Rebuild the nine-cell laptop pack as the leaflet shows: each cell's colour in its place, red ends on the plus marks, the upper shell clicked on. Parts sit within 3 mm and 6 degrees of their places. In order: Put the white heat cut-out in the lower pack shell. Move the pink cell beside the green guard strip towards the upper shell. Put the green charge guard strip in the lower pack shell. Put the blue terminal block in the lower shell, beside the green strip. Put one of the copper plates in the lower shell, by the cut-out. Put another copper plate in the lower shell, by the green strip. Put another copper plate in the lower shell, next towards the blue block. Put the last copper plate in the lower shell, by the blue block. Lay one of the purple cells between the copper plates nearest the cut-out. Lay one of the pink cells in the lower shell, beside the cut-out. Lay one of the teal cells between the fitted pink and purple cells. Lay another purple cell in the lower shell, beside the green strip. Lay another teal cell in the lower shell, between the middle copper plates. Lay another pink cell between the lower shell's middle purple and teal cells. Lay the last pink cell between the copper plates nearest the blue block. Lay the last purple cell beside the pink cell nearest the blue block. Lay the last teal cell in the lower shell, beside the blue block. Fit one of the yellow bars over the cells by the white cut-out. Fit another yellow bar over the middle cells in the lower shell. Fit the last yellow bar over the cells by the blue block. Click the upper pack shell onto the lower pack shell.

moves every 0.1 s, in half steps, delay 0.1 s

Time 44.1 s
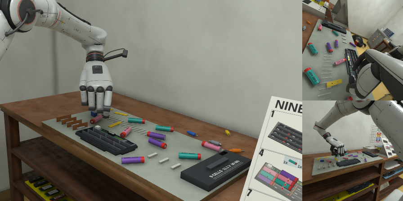C516 R462593519505600501527500404010t525544655i525589657m509562605r486557594l470555585e412506455

R483496542501428502500
R483496542501428502500
R482496540503428501500
R482496540503426501500
R483496539503428501500
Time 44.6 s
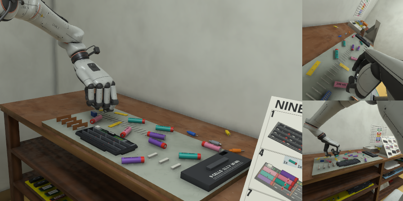C516 R457592531502600502582500442010t525544655i525589657m509562605r486557594l470555585e404499450

R483496542501426502500
R482496540500426500500
R482496540502428499500
R482496540503428501500
R483496539504428503500
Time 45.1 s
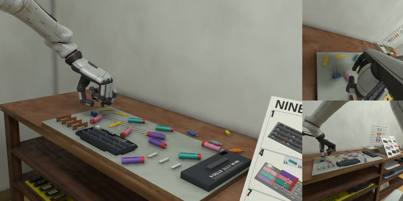C516 R452592543500600500600500508010t525544655i525589657m509562605r486557594l470555585e400493441

R483494539504428503500
R487494533504440500500
R492496524504456500500
R495496513504476500500
R499496503504492503500
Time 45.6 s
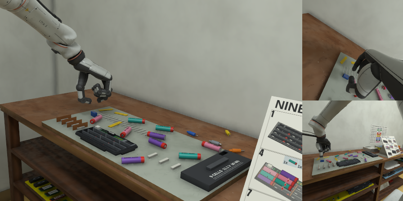C516 R448591552501600499581500559010t525544655i525589657m509562605r486557594l470555585e400491436

hold
R503498496503500501500
hold
hold
R500516496
